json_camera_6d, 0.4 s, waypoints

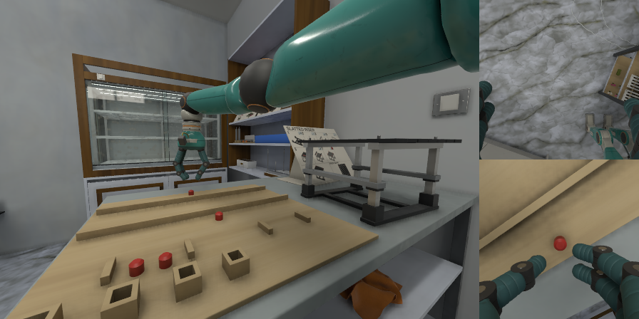R -161 53 566, -3 99 10, -100 -4 5, 26, tips 0 -22 146, 12 21 146, -12 21 147. L -614 -155 -159, -19 94 28, 70 -7 71, 126, tips 0 75 145, 12 -74 147, -12 -74 147. Base. Head -46 6. Camera 185, 0 -100 -10
{"right": {"position": [-0.161, 0.053, 0.566], "rotation": [-0.055, 0.100, -0.994, -0.998, -0.038, 0.052], "gripper": 0.026, "thumb": [0.000, -0.022, 0.146], "index": [0.012, 0.021, 0.146], "middle": [-0.012, 0.021, 0.147]}, "left": {"position": [-0.614, -0.155, -0.159], "rotation": [-0.685, -0.329, 0.651, 0.704, -0.067, 0.707], "gripper": 0.126, "thumb": [0.000, 0.075, 0.145], "index": [0.012, -0.074, 0.147], "middle": [-0.012, -0.074, 0.147]}, "base": [0.000, 0.000, 0.000], "head": [-0.800, 0.100]}

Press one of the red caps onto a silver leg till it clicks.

{"right": {"position": [-0.164, 0.102, 0.571], "rotation": [-0.054, 0.099, -0.994, -0.998, -0.038, 0.051], "gripper": 0.025, "thumb": [0.000, -0.021, 0.145], "index": [0.012, 0.021, 0.146], "middle": [-0.012, 0.021, 0.146]}, "left": {"position": [-0.614, -0.155, -0.159], "rotation": [-0.685, -0.328, 0.650, 0.704, -0.067, 0.707], "gripper": 0.126, "thumb": [0.000, 0.075, 0.145], "index": [0.012, -0.074, 0.147], "middle": [-0.012, -0.074, 0.147]}, "base": [0.000, 0.000, 0.000], "head": [-0.800, 0.102]}
